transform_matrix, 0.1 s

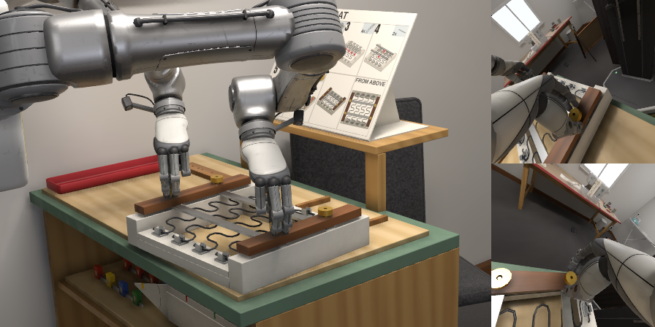R 527 -186 112, 0 0 -100, -43 -90 0, 30, tips 15 27 134, 26 74 136, 7 74 135, -11 44 71. L 500 135 111, 1 0 -100, 43 90 0, 30, tips 15 -27 134, 25 -74 135, 7 -73 135, -11 -44 71. Base. Camera -288 -1266 592, 55 79 -26, 81 -58 -5
right matrix: 0.901 -0.435 0.000 0.527 -0.435 -0.901 0.002 -0.186 -0.001 -0.002 -1.000 0.112; gripper: 0.030; thumb: 0.015 0.027 0.134; index: 0.026 0.074 0.136; middle: 0.007 0.074 0.135; ring: -0.011 0.044 0.071
left matrix: -0.901 0.434 0.005 0.500 0.434 0.901 -0.002 0.135 -0.005 0.001 -1.000 0.111; gripper: 0.030; thumb: 0.015 -0.027 0.134; index: 0.025 -0.074 0.135; middle: 0.007 -0.073 0.135; ring: -0.011 -0.044 0.071
base: 0.000 0.000 0.000

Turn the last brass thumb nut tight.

right matrix: 0.899 -0.438 0.000 0.527 -0.438 -0.899 -0.001 -0.186 0.001 0.000 -1.000 0.112; gripper: 0.023; thumb: 0.016 0.032 0.134; index: 0.026 0.068 0.136; middle: 0.007 0.069 0.135; ring: -0.011 0.043 0.071
left matrix: -0.900 0.436 0.006 0.500 0.436 0.900 -0.005 0.135 -0.007 -0.002 -1.000 0.111; gripper: 0.024; thumb: 0.016 -0.032 0.134; index: 0.025 -0.070 0.135; middle: 0.007 -0.069 0.135; ring: -0.011 -0.043 0.070
